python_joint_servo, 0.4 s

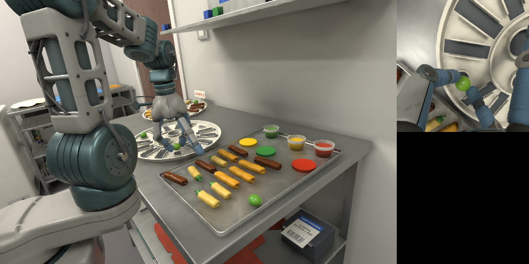R joints 20 -55 -3 125 0 58 29, 448 106 43, 0 0 -100, 99 11 0, 21, tips 0 -19 158, 119 0 143, 0 21 158, -118 0 143. Torso joints 469. Base. Camera 187 -472 320, 48 80 -37, 82 -56 -14
arm.servo_j([0.355, -0.968, -0.059, 2.184, -0.001, 1.013, 0.507])
arm.gripper.move(0.021)
arm.move_thumb(0.000, -0.019, 0.158)
arm.move_index(0.119, 0.000, 0.143)
arm.move_middle(0.000, 0.021, 0.158)
arm.move_ring(-0.118, 0.000, 0.143)
torso.move(0.469)
base.move(0.000, 0.000, 0.000)

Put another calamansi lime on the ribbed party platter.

arm.servo_j([0.360, -0.969, -0.041, 2.211, -0.001, 0.968, 0.503])
arm.gripper.move(0.006)
arm.move_thumb(0.000, -0.016, 0.156)
arm.move_middle(0.000, 0.016, 0.156)
arm.move_ring(-0.119, 0.000, 0.143)
